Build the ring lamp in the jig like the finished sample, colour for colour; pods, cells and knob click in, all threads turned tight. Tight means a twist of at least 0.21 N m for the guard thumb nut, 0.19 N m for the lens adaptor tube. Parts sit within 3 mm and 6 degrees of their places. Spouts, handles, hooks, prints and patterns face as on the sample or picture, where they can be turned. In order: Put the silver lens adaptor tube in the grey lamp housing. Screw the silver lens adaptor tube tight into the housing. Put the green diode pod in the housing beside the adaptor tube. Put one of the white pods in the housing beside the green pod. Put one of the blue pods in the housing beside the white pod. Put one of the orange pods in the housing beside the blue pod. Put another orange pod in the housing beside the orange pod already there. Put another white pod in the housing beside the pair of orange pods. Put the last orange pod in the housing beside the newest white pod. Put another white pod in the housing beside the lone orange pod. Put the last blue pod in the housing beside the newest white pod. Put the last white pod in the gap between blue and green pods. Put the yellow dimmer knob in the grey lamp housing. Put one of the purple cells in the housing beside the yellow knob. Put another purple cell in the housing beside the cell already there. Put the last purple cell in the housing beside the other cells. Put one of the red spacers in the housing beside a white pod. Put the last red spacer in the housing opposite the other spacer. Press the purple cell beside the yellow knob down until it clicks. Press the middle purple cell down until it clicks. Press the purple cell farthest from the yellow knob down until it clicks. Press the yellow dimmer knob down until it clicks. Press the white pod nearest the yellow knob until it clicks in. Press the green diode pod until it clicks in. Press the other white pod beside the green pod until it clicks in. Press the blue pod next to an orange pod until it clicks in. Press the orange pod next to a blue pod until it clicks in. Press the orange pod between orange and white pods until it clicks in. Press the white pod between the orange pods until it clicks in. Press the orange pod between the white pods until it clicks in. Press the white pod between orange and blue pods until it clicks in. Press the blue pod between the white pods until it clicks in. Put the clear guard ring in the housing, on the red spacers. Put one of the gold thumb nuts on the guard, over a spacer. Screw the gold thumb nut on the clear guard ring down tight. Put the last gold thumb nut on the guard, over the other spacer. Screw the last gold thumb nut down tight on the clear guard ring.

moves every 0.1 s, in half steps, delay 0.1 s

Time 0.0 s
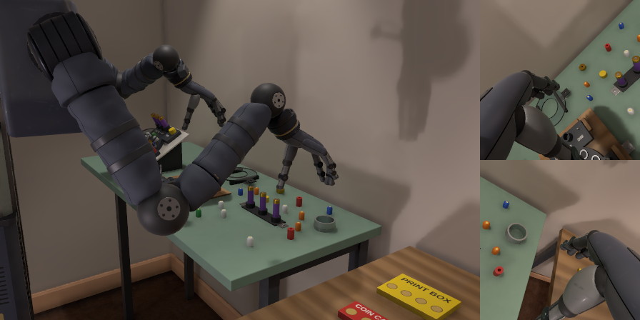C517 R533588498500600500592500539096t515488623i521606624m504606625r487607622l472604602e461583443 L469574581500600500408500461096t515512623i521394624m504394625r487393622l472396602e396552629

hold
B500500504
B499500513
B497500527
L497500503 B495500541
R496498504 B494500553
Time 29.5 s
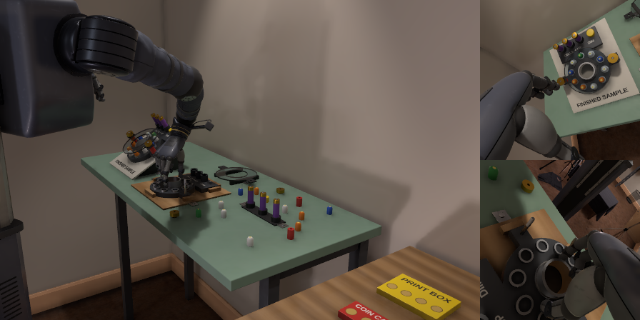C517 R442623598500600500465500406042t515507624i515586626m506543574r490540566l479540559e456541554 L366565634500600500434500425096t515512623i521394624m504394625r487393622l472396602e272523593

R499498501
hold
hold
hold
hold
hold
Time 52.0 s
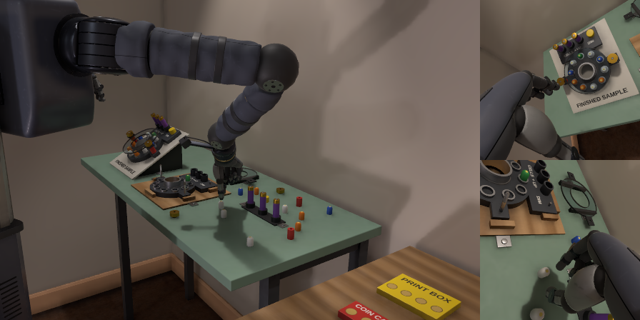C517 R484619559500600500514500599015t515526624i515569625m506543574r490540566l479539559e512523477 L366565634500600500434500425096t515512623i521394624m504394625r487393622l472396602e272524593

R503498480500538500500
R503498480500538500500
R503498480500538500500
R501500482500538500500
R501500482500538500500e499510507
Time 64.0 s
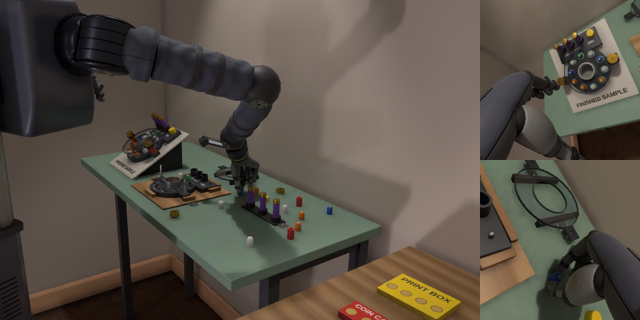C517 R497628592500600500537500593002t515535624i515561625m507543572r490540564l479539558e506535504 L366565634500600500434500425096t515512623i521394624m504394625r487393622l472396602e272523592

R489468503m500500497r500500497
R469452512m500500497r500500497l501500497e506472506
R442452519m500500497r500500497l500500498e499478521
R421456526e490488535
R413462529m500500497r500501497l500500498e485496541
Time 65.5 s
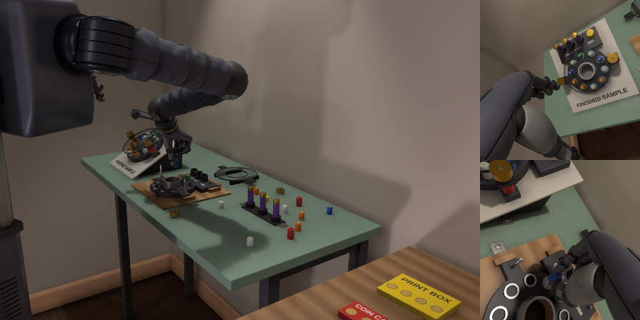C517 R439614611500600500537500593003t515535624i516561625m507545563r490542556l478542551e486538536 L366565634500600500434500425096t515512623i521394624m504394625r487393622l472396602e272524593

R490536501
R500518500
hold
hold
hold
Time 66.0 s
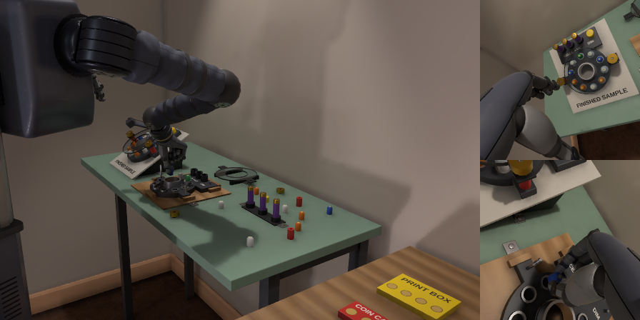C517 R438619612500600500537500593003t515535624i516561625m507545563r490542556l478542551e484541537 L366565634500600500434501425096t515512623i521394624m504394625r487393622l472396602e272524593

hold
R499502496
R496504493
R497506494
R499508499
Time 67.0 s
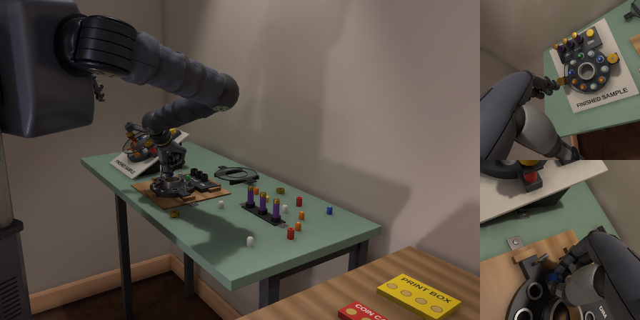C517 R438622611500600500537500593003t515535624i516561625m507545563r490542556l478542551e483543536 L366565634500600500434500425096t515512623i521394624m504394625r487393622l472396602e272524593

hold
Rt501507498i501493498
Rt501500500i500499500
Rt500498500i500502500
Rt500497500i500503500
Rt500497500i500504500
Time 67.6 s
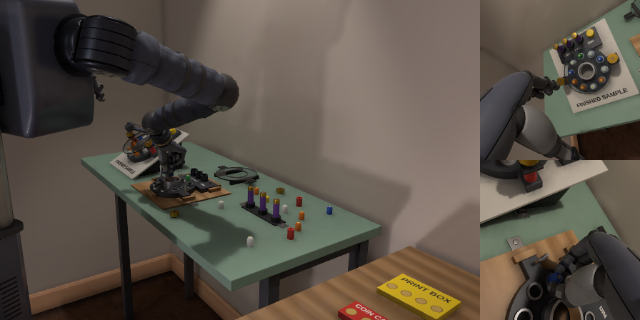C517 R438622611500600500537500593006t515533625i515563625m507545563r490542556l478542551e483543536 L366565634500600500434501425096t515512623i521394624m504394625r487393622l472396602e272524593

Rt500493500i500505500m500500502r500499502l500499501
Ri500503500m500498507r500497503l501497503
Rm500498507r500499506l501498505
Rm499499508r500499504l501499503
Rr500500503l500500502
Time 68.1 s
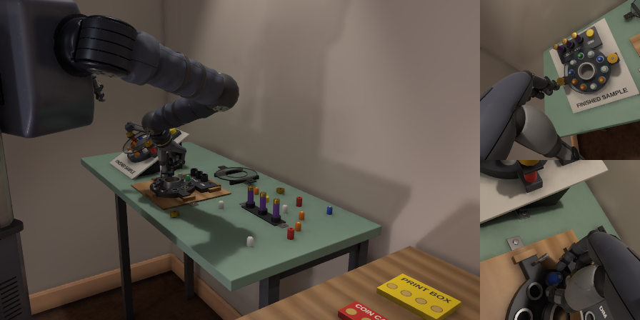C517 R438622611500600500537500593014t515526624i515567625m507543570r490540561l479539555e483543536 L366565634500600500434500425096t515512623i521394624m504394625r487393622l472396602e272524593

R506488497m500500502r500500502l500500502
R516468496m500500502r500500502e520474494
R542460491r500500502e535464481
R573468483r500500502l501500502e551464463
R593478477r500500502
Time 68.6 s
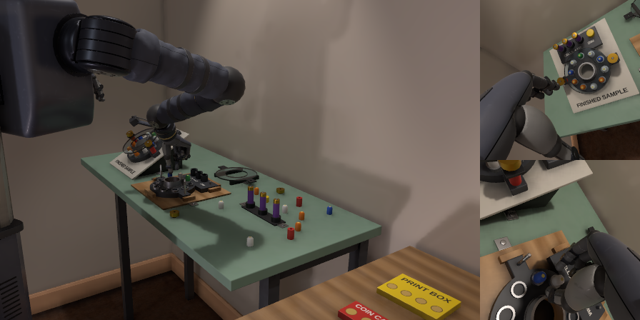C517 R446616609500600500537500593014t515526624i516568625m506543574r490540564l478539558e490537532 L366565634501600500434501425096t515512623i521394624m504394625r487393622l472396602e272523593

R602486477r500500502
R603492475l500500501
R602496477e543474442
R602498477e538474445
R602502477e532478447
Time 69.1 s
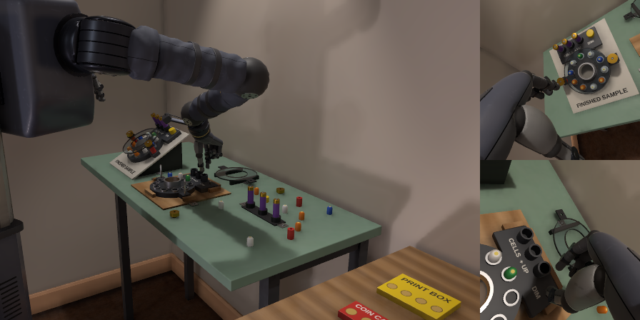C517 R473613602500600500537500593014t515526624i516568625m506543574r490540566l479539559e503531516 L366565634500600500434501425096t515512623i521394624m504394625r487393622l472396602e272523592

R602504477e528480449
R602506477
R602510477
R602512477
R589516478e510490476
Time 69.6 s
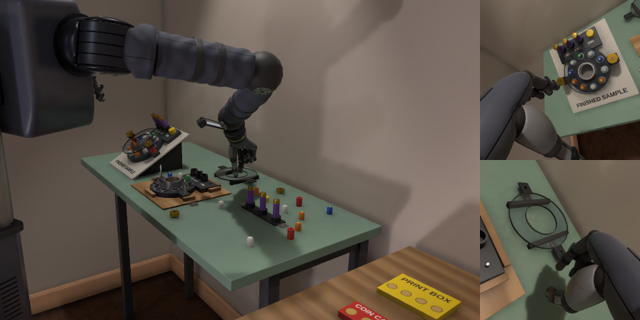C517 R501616596500600500537500593014t515526624i516568625m506543574r490540566l479539559e508528504 L366565634500600500434501425096t515512623i521394624m504394625r487393622l472396602e272524592

R564522484
R537518491
R514510497
hold
hold
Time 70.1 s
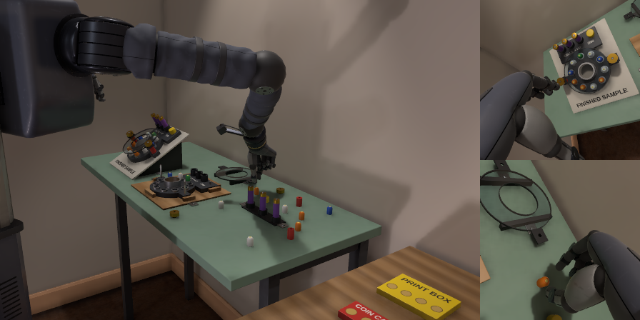C517 R510619593500600500537500593014t515526624i516568625m506543574r490540566l479539559e509527503 L366565634500600500434501425096t515512623i521394624m504394625r487393622l472396602e272524593

hold
hold
R499516501
R499532501
R499536501
R500530500
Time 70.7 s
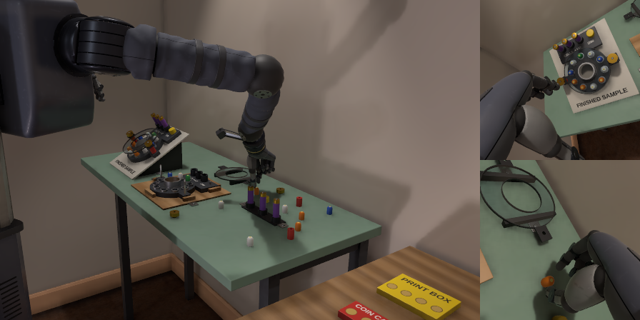C517 R510624593500600500537500593014t515526624i516568625m506543574r490540566l479539559e508531504 L366565634500600500434501425096t515512623i521394624m504394625r487393622l472396602e272524593

R500522500
R500516500
R500508500
hold
hold
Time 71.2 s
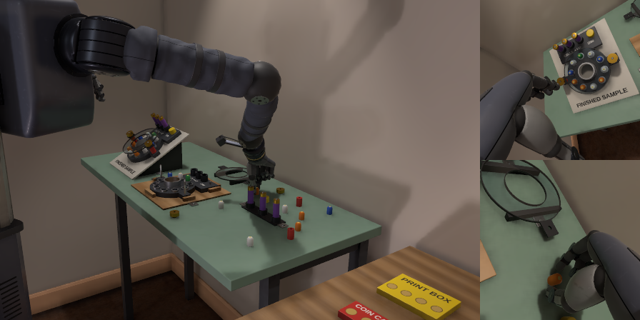C517 R510628594500600500537500593014t515526624i516568625m506543574r490540566l479539559e507533505 L366565634500600500434500425096t515512623i521394624m504394625r487393622l472396602e272524593

Rt500505500i500497500
Ri500496500
Rt500505500
Rt500505500i500496500
Rt500505500i500496500
Rt500505500i500496500
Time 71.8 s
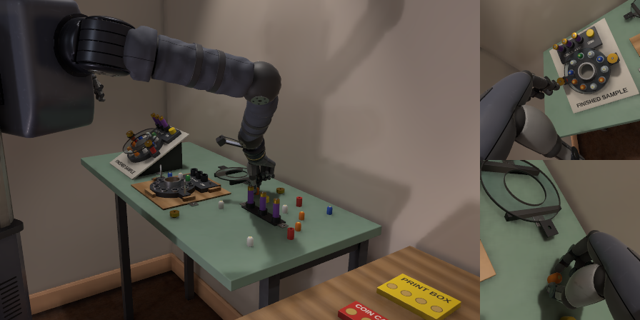C517 R510628593500600500537500593005t515533625i516562625m506543574r490540566l479539559e507533505 L366565634500600500434500425096t515512623i521394624m504394625r487393622l472396602e272524593

Rt500501500i500499500
Rt500505498i500495498r500500499
Rt501511496i502489496m500500497r500500497l500500498
Rt501514495i502486495l501500497
R499496499m500500497r500500497
R490476501m500500497r500500497l501501497
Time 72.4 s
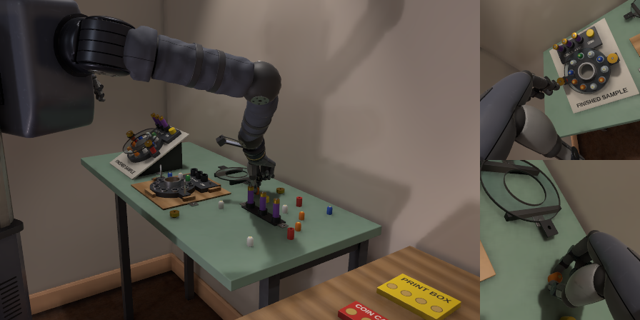C517 R510628593500600500537500593002t515535624i516561625m506544571r490540563l479539557e507533505 L366565634500600500434500425096t515512623i521394624m504394625r487393622l472396602e272524593

R476454504m500500497r500500497
R449442509m500500497r500500497l500500498e507470499
R425442510m500500497r500500497l500500498e503474508
R408450513
R403460516m500500497r500501498l500501498
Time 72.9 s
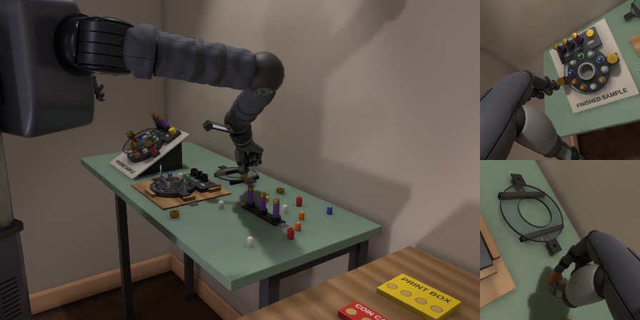C517 R495614596500600500537500593002t515535624i516561625m506544567r490540559l479540553e508528505 L366565634500600500434500425096t515512623i521394624m504394625r487393622l472396602e272524593

R400470516
R398476515m500500497r500501498l500501498e485502538
R398482515e479504547
R397486516e474506553
R395492515m500501499r499502499l500501500e468514555
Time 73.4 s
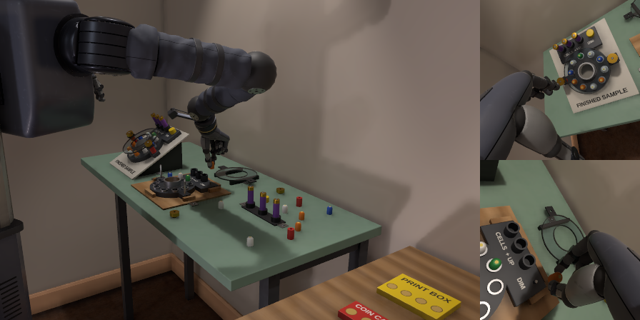C517 R468608600500600500537500593002t515535624i516561625m507544563r491541556l478541551e503529517 L366565634500600500434501425096t515512623i521394624m504394625r487393622l472396602e272523593

R395496515e462516558
R395504515e455522560
R397512516e448524561
R401526515
R411538513
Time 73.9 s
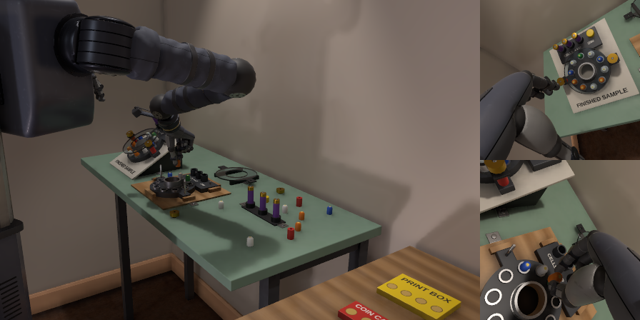C517 R440611605500600500537500593003t515535624i516561625m507545563r490543556l478542551e490536533 L366565634500600500434500425096t515512623i521394624m504394625r487393622l472396602e272524593

R436544510
R466542503
R489528500
hold
hold
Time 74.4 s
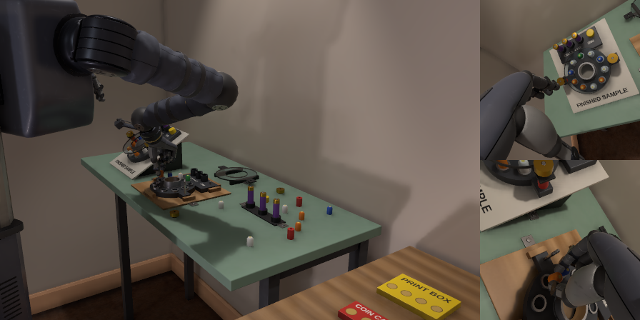C517 R431619607500600500537500593003t515535624i516561625m507545563r490543556l478542551e483543537 L366565634500600500434501425096t515512623i521394624m504394625r487393622l472396602e272524593

R500498500
hold
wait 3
R500498500
hold
hold
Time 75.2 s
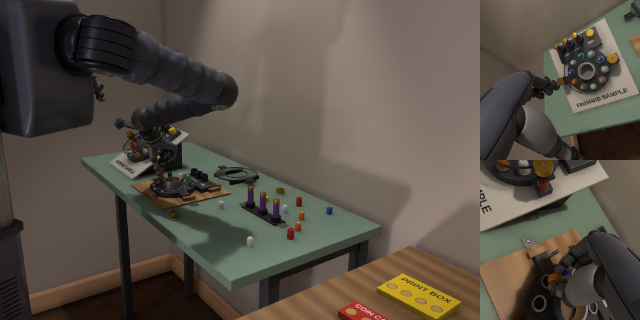C517 R431618607500600500537500593003t515535624i516561625m507545563r490543556l478542551e483543537 L366565634500600500434500425096t515512623i521394624m504394625r487393622l472396602e272524593

hold
R499506499e499498501
R497514497e497500503
R497518497
R499518499
R499512499
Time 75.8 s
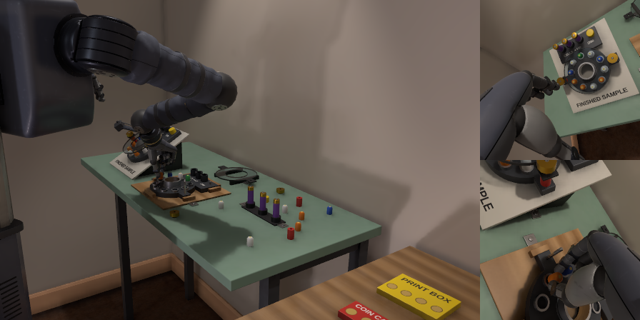C517 R430621606500600500537500593003t515535624i516561625m507545563r490543556l478542551e482544538 L366565634500600500434500425096t515512623i521394624m504394625r487393622l472396602e272524593

hold
R501500499
hold
hold
R500500500
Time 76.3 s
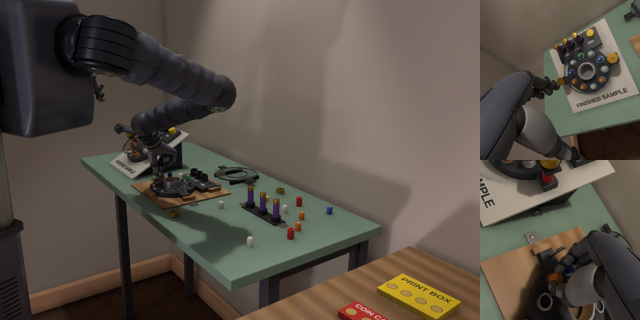C517 R430622606500600500537500593003t515535624i516561625m507545563r490543556l478542551e482544537 L366565634500600500434501425096t515512623i521394624m504394625r487393622l472396602e272524593

Rt501506498i501493498
Rt500501500i500500501
Rt500499500i500502500
Rt500497500i500503500
Rt500496500i500503499
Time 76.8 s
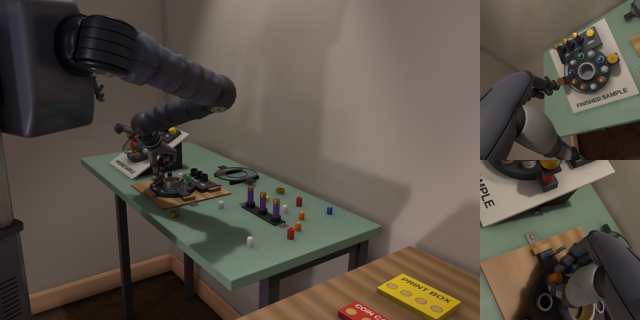C517 R430622606500600500537500593005t515534624i515563625m507545563r490543556l478542551e482544537 L366565634500600500434501425096t515512623i521394624m504394625r487393622l472396602e272524593

Rt500493500i500505500m500500502r500499502l500499501
Ri500503500m500497504r500497503l501498505
Rm500498508r500498506l500499503
Rm500499507r500499504l501498504
Rm500500503r500500503l501498503
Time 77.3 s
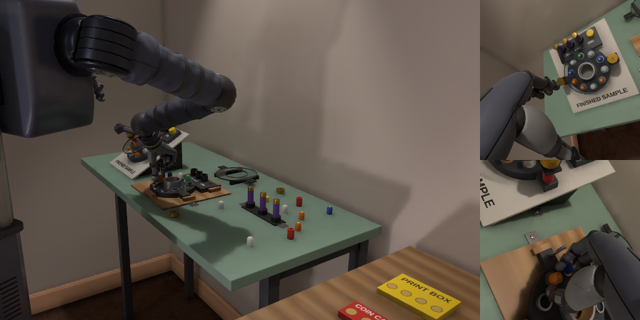C517 R430622606500600500537500593013t515527624i515567625m507542569r490540560l478540555e482544537 L366565634500600500434500425096t515512623i521394624m504394625r487393622l472396602e272524593

R503488497t500499500m500500502r500500502
R507464496m500500502r500500502l500500502
R525448486500498500500m499501503r500500502
R551448471500496500500i499500500r500500502l500500501e555458464
R573456460500494500500m500501502r500500502l500500501e567454446
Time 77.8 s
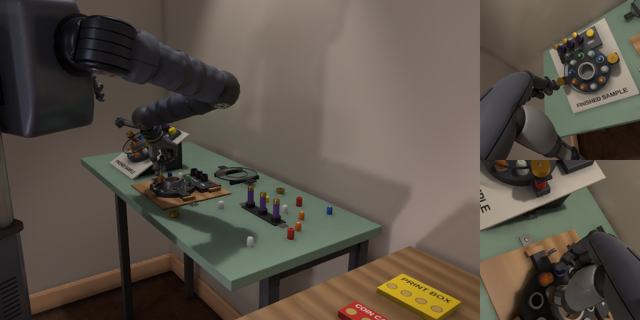C517 R434615604500600500536500593014t515526624i516567625m506543573r490540564l478539558e489538533 L366565634500600500434501425096t515512623i521394624m504394625r487393622l472396602e272523593

R582466454499494501500e567460434
R583476453499494501500e563466427
R583480453500494500500e557466422
R585484451500494500500e550468418
R586488453e545470415
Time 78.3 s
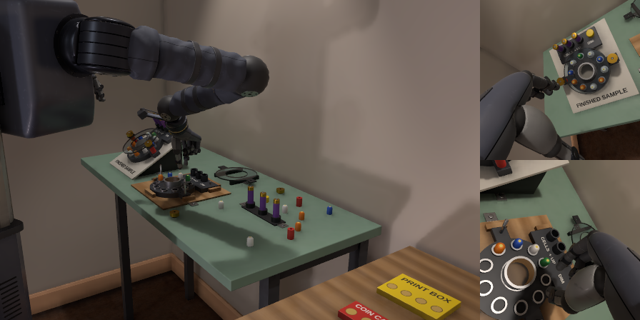C517 R456607592500600500530500595015t515526624i515568625m507543574r490540566l478539559e505529513 L366565634500600500434501425096t515512623i521394624m504394625r487393622l472396602e272523593

R587492451500496500500e538472413
R587492451500494500500
R585494451500494500500
R585496451500494500500
R586498453499494501500e512474422
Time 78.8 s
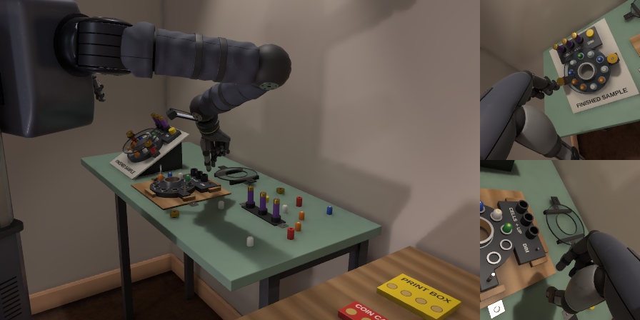C517 R479605578500600501526499597015t515526624i515568625m507543574r490540566l478539559e512522489 L366565634500600500434500425096t515512623i521394624m504394625r487393622l472396602e272524592

R587500451499496501500e508470426
R587502451500496500500
R586504453499494499500
R586506453499494499500
R586506453500496500500
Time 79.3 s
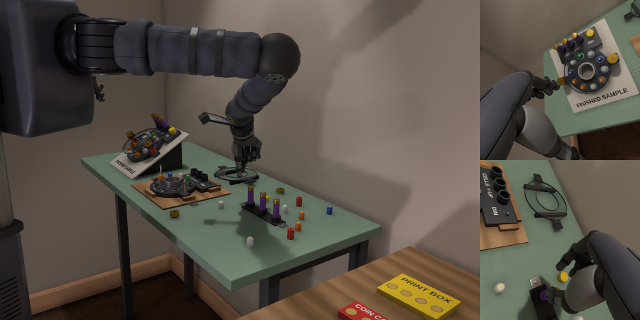C517 R502605565500600500521500598015t515526624i515568625m507543574r490540566l478539559e512516472 L366565634500600500434501425096t515512623i521394624m504394625r487393622l472396602e272523592

R587510451500496500500e493502448
R586512453500494500500e494504458
R585516451500494500500e493506465
R585518454501494499500e494510475
R582528451500494500500
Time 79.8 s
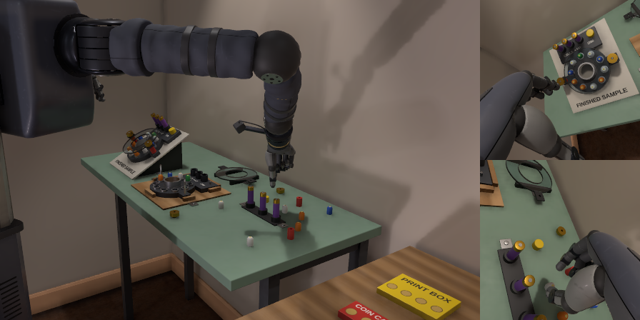C517 R525608552499600500517500599015t515526624i515568625m507543574r490540566l478539559e511517461 L366565634500600500434501425096t515512623i521394624m504394625r487393622l472396602e272523593

R579536454500494500500
R563540464499494499500
R539542477499494499500
R520532489501494499500
R507516496
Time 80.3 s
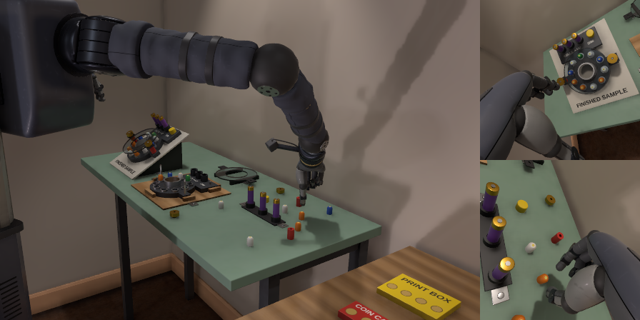C517 R541618542500600500512500599015t515526624i515568625m507543574r490540566l478539559e510524462 L366565634500600500434501425096t515512623i521394624m504394625r487393622l472396602e272523592

hold
hold
hold
R497498494500502500500
R494498486499506501500
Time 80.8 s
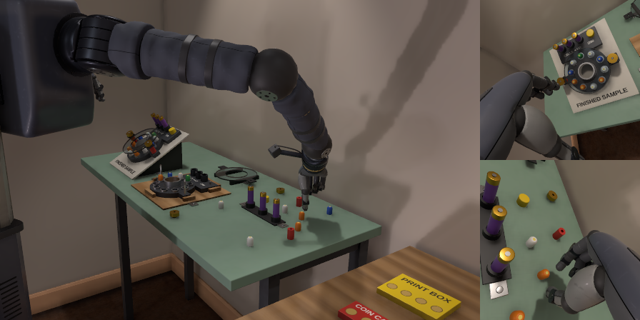C517 R541619542500600500511500599015t515526624i515568625m507543574r490540566l478539559e510524461 L366565634500600500434500425096t515512623i521394624m504394625r487393622l472396602e272523592

R491498477497518500500
R491498475499528499500
R491496477500530500500
R491498480501528501500
R490498482501526501500
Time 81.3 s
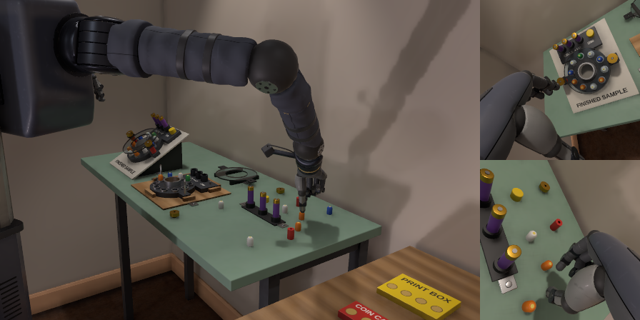C517 R539619536500600499530501595015t515526624i515568625m507543574r490540566l478539559e509519457 L366565634500600500434501425096t515512623i521394624m504394625r487393622l472396602e272523593

R489498480500528500500
R490498479500530500500
R493498476500534500500
R491500475500536500500
R493502479500538500500
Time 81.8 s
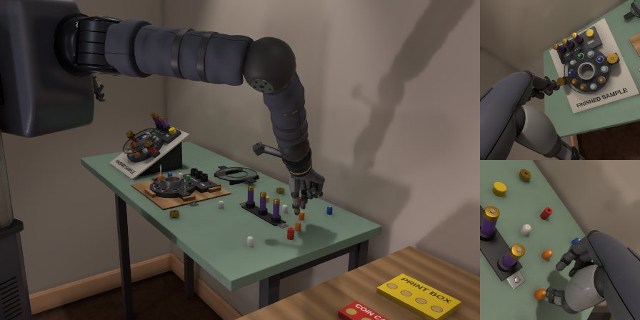C517 R536618530500600500555500583015t515526624i515568625m507543574r490540566l478539559e507519450 L366565634500600500434501425096t515512623i521394624m504394625r487393622l472396602e272523593

R494504486500536500500
R497502492500526500500
R500500497500512500500
hold
hold
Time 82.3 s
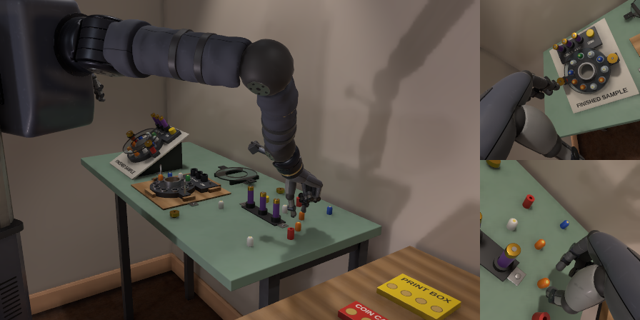C517 R535619527500600500572500569015t515526624i515568625m507543574r490540566l478539559e506520449 L366565634500600500434500425096t515512623i521394624m504394625r487393622l472396602e272523593

R500518500
R500534500
R500538500
R501532501
R499524501
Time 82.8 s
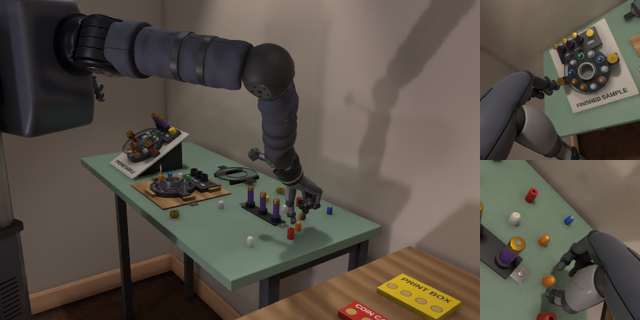C517 R535625527499600500572501569015t515526624i515568625m507543574r490540566l478539559e508523453 L366565634500600500434500425096t515512623i521394624m504394625r487393622l472396602e272523592

R500514500
R500506500
R500502500
hold
hold
